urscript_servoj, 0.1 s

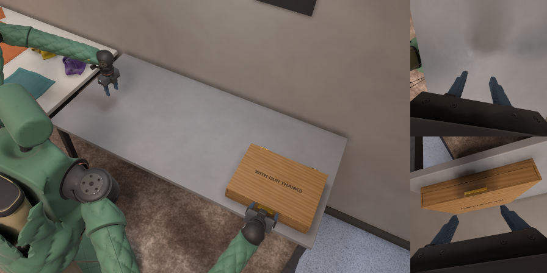R joints 104 136 -106 121 -87 35 -17, 378 -806 952, 83 -4 -55, 5 100 0, 95. L joints 113 42 -118 115 -80 72 -33, 690 155 962, 0 0 -100, 98 -18 0, 50. Torso joints 623. Base. Camera -353 -814 2258, 58 23 -78, 42 -91 4
servoj([1.8127, 2.3657, -1.8429, 2.1152, -1.5147, 0.6091, -0.3045]) # right
rq_move(35) # right
servoj([1.9661, 0.7403, -2.0588, 2.0087, -1.3892, 1.2584, -0.5806]) # left
rq_move(139) # left
set_torso([0.623])
set_base([0.000, 0.000, 0.0000])

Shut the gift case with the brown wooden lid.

servoj([1.7358, 2.3368, -1.7121, 2.1325, -1.5125, 0.7380, -0.2133]) # right
